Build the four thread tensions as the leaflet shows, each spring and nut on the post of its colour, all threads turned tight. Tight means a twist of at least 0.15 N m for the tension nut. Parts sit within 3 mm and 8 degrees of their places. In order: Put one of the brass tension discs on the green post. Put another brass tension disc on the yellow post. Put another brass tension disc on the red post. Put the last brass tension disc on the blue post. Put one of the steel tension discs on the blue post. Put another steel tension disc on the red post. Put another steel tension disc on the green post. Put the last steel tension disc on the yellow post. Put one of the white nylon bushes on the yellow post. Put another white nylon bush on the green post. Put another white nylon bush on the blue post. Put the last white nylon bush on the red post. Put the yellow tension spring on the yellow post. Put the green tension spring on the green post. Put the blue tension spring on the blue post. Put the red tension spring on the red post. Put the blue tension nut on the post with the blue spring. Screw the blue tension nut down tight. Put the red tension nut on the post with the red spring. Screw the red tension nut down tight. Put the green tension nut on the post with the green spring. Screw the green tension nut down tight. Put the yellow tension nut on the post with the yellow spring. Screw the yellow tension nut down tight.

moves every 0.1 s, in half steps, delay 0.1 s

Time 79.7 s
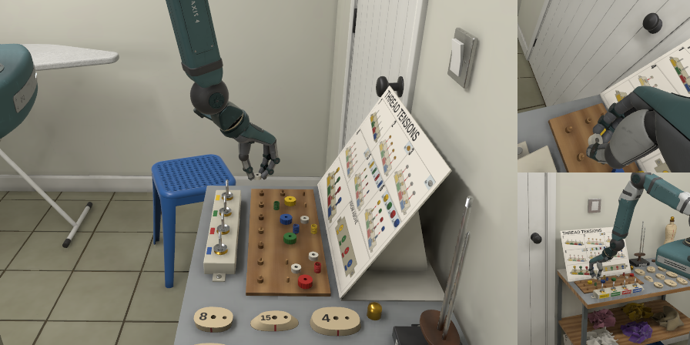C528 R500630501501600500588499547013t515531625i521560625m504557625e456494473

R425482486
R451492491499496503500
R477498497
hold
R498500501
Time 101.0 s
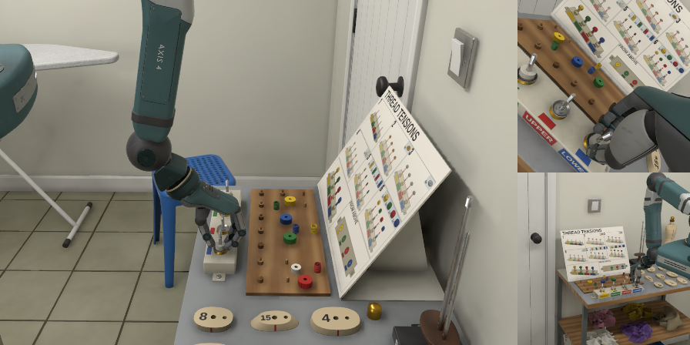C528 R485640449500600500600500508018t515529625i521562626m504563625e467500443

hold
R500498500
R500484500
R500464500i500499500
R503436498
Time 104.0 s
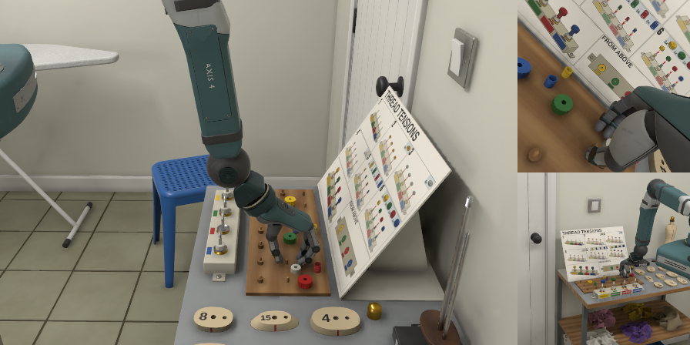C528 R519647445500600500600500504025t515526625i521566626m504566625e470509440

hold
hold
R503500501
R504498502
R501488502
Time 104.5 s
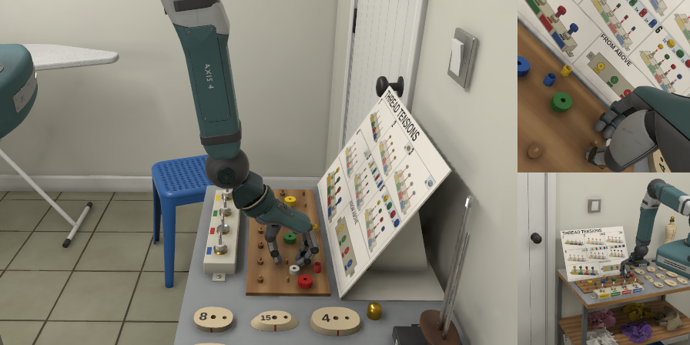C528 R519647445500600500600500503025t515526625i521566626m504566625e470509439

R501476497
R504462484500504500500
R507458468500506500500
R510472466500506500500
R507492473500506500500
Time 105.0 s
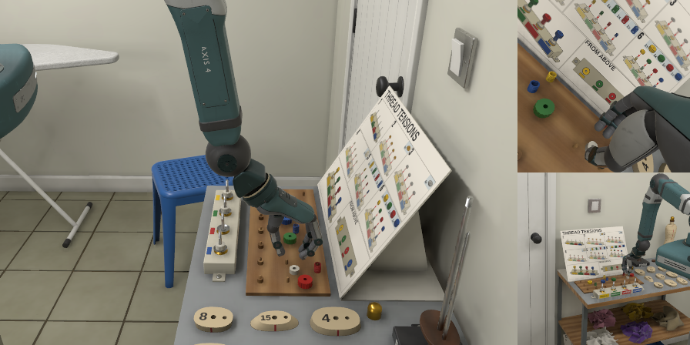C528 R520639440501600500600499500025t515526625i521566626m504566625e468502437

R503500485
hold
hold
hold
R502516503
R501532506
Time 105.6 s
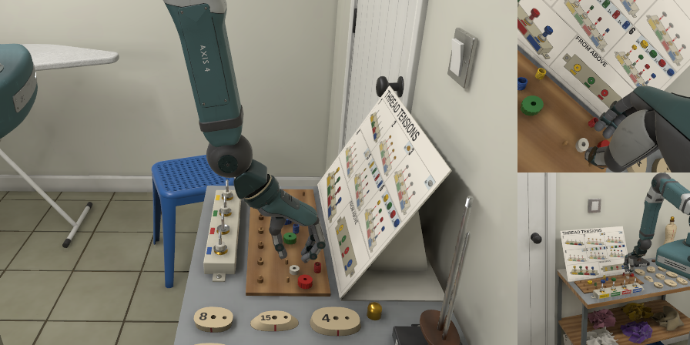C528 R521639438501600500600499498025t515526625i521566626m504566625e468501435

R500538504
R501534502
R500524500500500500500
R500512500
hold
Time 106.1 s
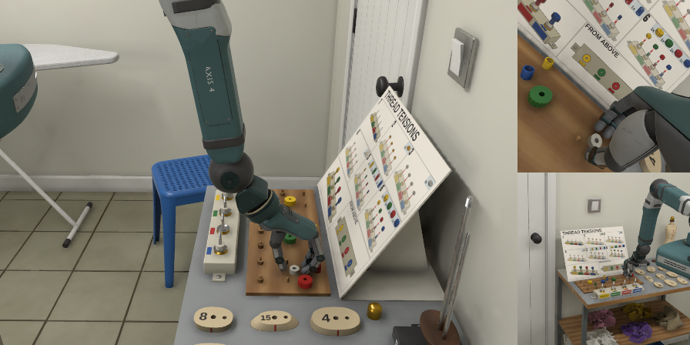C528 R521647439500600500600500498025t515526625i521566626m504566625e470509436

R500502500i500501500
Rt500501500
hold
Rt500506500i500495500m500495500
hold
Rt500507500i500494500m500495500
Rt500508499i500494500m500495500
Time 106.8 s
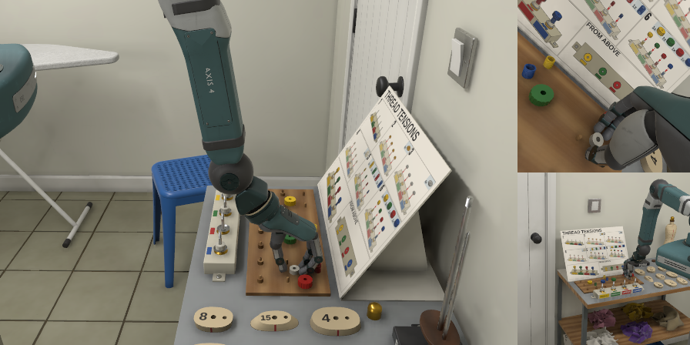C528 R520647439500600500600500498020t515528625i521562626m504562625e470509436

Rt500509499i500494500m500495500
Rt500509499i500494500m500495500
Rt501504499i500495500m500499500
Rt501506498i499497499
hold
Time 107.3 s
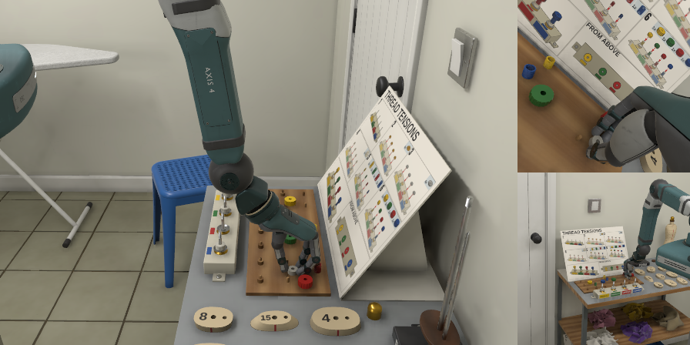C528 R521647439500600500600500498013t515530626i522557627m504558626e470509436

Ri500499498
hold
hold
hold
R502486499
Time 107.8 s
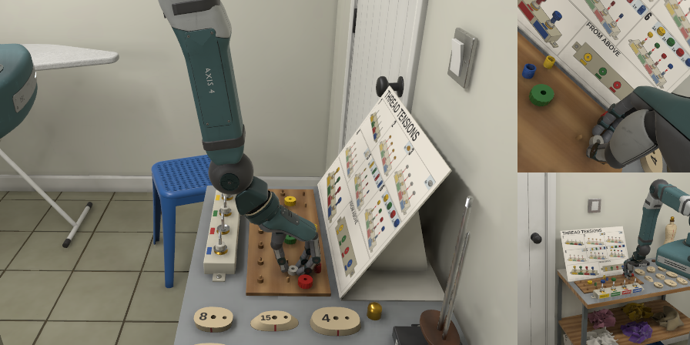C528 R521647439500600500600500498012t515531625i522557625m504559626e470509436

R497470502500498500500
R473456518500496500500
R448450537500492500500i499497500m501498499
R432454551500488500500
R424460556500486500500
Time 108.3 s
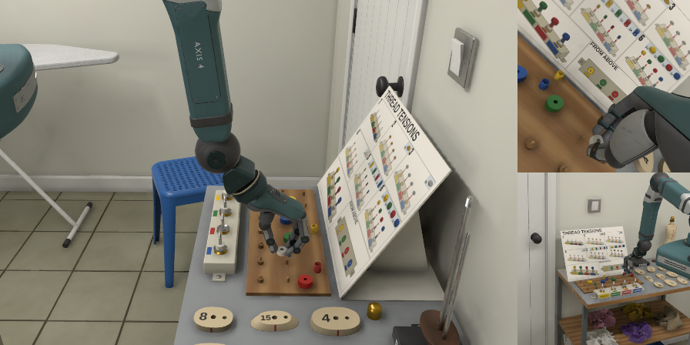C528 R513637444500600500600500502012t515531625i521558626m504559626e467500438

R420464558500484500500
R420466561501484502500
R421468560501484502500
R426472557501482502500
R443482545500486500500
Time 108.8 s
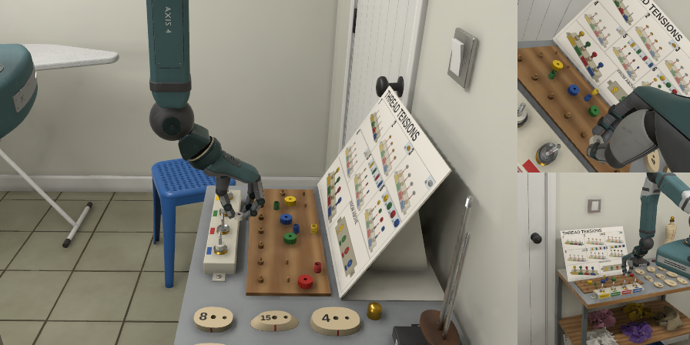C528 R492628459500600500599500517012t515531625i521558626m505559626e461488449

R463494528501490502500
R481500516
R493500508
hold
hold
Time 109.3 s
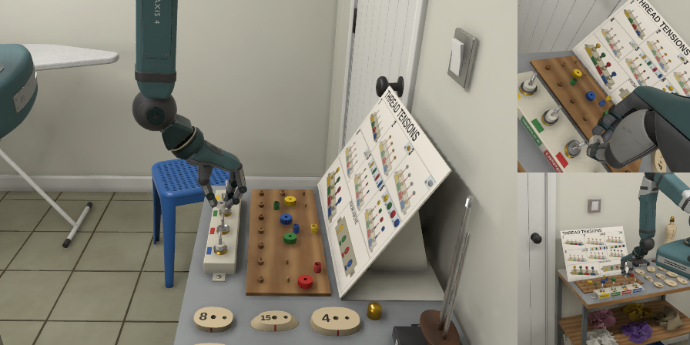C528 R485626464500600500597500523012t515531625i521558626m505559626e459486454

R501508506500498500500
R500518512500496500500
R500520507
R499516503
R500510500
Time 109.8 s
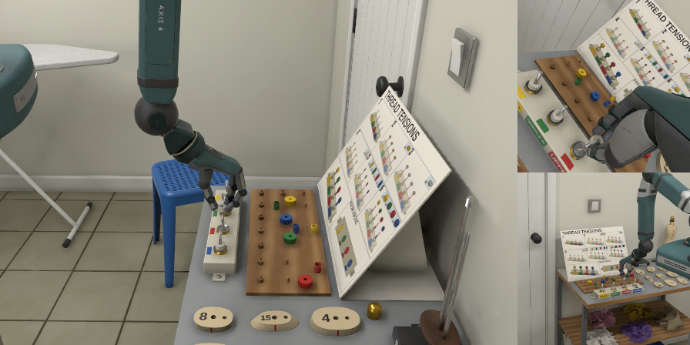C528 R485630466500600500597500525012t515531625i521558626m505559626e460488456

R500508500
hold
hold
hold
R500508500
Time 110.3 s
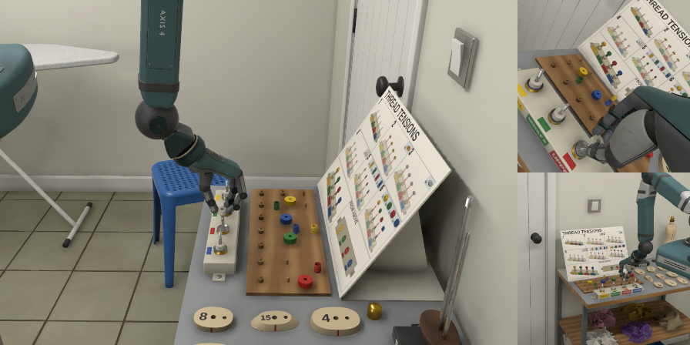C528 R485631466500600500597500525012t515531625i521558626m505559626e461490456

R500516500
R500522500
R500526500
R500528500
R499528498
